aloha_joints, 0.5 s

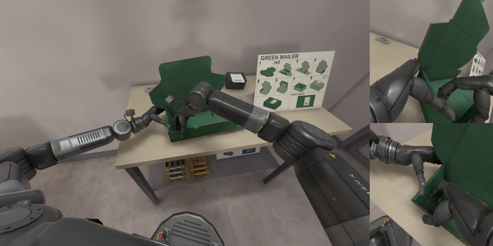R joints 79 5 -78 79 73 -73 42, 445 132 929, -39 5 -92, 76 58 -29, 54, tips 16 13 124, 22 81 125, 4 81 125, -12 82 121, -28 85 109. L joints 38 66 -59 108 130 6 8, 513 193 951, 31 -90 -32, -95 -28 -14, 96, tips 36 33 110, 21 -120 116, 4 -120 117, -12 -121 113, -28 -116 93. Torso joints 294. Base. Head 13 45. Camera 87 18 1384, 66 16 -73, 23 -97 -1
[0.668, 1.152, -1.036, 1.890, 2.263, 0.106, 0.145, 1.00, 0.036, 0.033, 0.110, 0.021, -0.120, 0.116, 0.004, -0.120, 0.117, -0.012, -0.121, 0.113, -0.028, -0.116, 0.093, 1.372, 0.083, -1.366, 1.386, 1.280, -1.277, 0.740, 0.56, 0.016, 0.013, 0.124, 0.022, 0.081, 0.125, 0.004, 0.081, 0.125, -0.012, 0.082, 0.121, -0.028, 0.085, 0.109, 0.294, 0.000, 0.000, 0.000, 0.228, 0.782]

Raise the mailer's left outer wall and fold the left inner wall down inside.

[1.002, 1.225, -1.337, 1.865, 2.546, -0.089, 0.150, 1.00, 0.001, 0.040, 0.103, 0.021, -0.119, 0.116, 0.004, -0.120, 0.117, -0.012, -0.121, 0.113, -0.028, -0.117, 0.092, 1.367, 0.096, -1.363, 1.402, 1.262, -1.280, 0.807, 0.54, 0.013, 0.016, 0.124, 0.021, 0.083, 0.125, 0.004, 0.082, 0.125, -0.012, 0.082, 0.121, -0.028, 0.085, 0.109, 0.293, 0.000, 0.000, 0.000, 0.228, 0.782]
